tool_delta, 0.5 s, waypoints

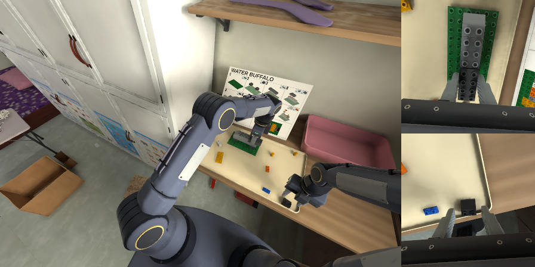R 361 631 181, 0 100 1, 77 1 -64, 47. L 270 618 466, 0 100 0, 51 0 86, 31. Base. Camera 1519, 0 78 63, 100 0 0

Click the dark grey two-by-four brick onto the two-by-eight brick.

R500500500 L501499512500500500491 B500500500
